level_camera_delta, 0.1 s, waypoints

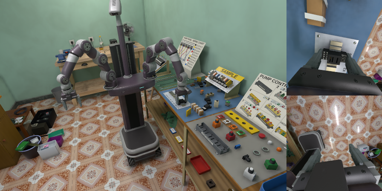R -590 636 1011, 0 100 0, -95 0 -32, 94. L 239 752 1126, 0 100 1, -95 0 -30, 71. Base. Camera 776, -5 51 86, 99 10 0

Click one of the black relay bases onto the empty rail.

R500500500500500500500 L500508501500500500490 B499500500
